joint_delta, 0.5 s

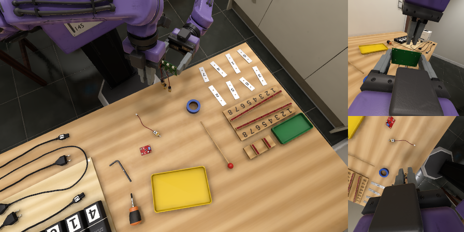R joints 130 3 68 76 86 111 -93, 496 14 191, 12 -19 -97, -86 -51 0, 12. L joints 91 77 78 125 24 -25 -110, 479 101 168, 37 -93 0, -93 -37 -1, 74. Torso joints 615. Camera 770 -75 634, -28 17 -95, 59 80 -3

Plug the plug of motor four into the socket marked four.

R453652491694453328288500 L500500500500501500499490
